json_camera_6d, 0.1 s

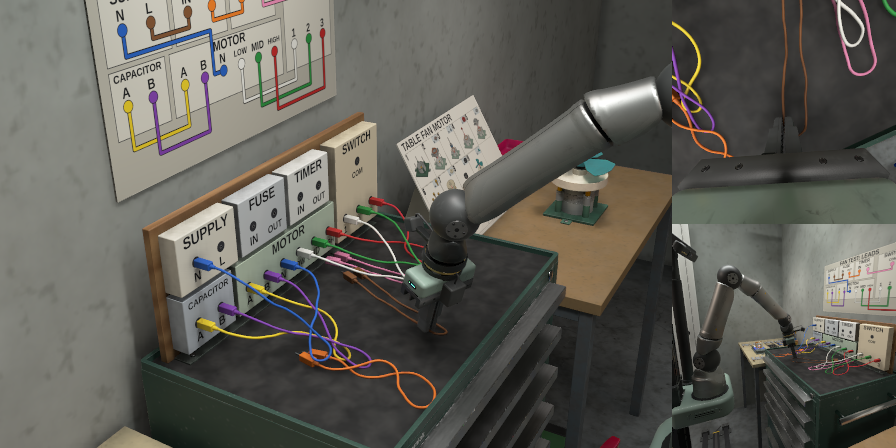R 150 162 1366, -12 78 61, 82 -27 51, 3. Camera 1732, -3 -90 -43
{"arm": {"position": [0.150, 0.162, 1.366], "rotation": [-0.563, -0.559, 0.608, 0.817, -0.271, 0.508], "gripper": 0.003}}

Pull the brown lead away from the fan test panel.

{"arm": {"position": [0.163, 0.176, 1.317], "rotation": [-0.485, -0.583, 0.652, 0.869, -0.237, 0.435], "gripper": 0.000}}
